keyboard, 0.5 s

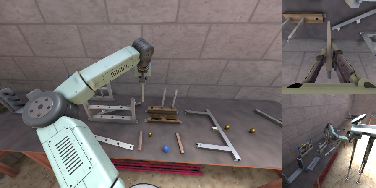R 14 276 546, 3 85 53, -100 0 5, 11. Base. Head 4 35. Camera 558, 0 57 82, 100 0 0

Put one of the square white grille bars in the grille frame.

> a113 r23 s26 x11
